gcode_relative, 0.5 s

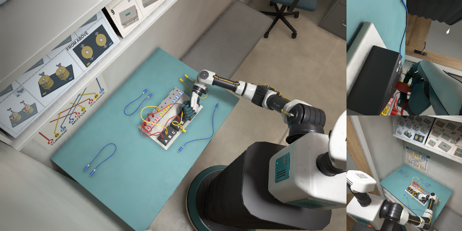R 455 -296 55, 74 51 -44, -55 84 4, 4, tips 17 34 105, 19 62 108, 6 43 71, -10 40 62, -22 40 55. Base. Camera 442 261 1272, 4 -41 -91, -98 -20 5

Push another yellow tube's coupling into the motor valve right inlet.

G91 G1 X-32.1 Y-62.5 Z58.9 A-0.2 B1.3 C-0.1 S18.8
M100 (thumb) 0.5 -3.9 0.0
M100 (index) -0.7 0.4 -0.4
M100 (middle) 0.3 -0.1 1.0
M100 (little) -0.4 0.4 2.8
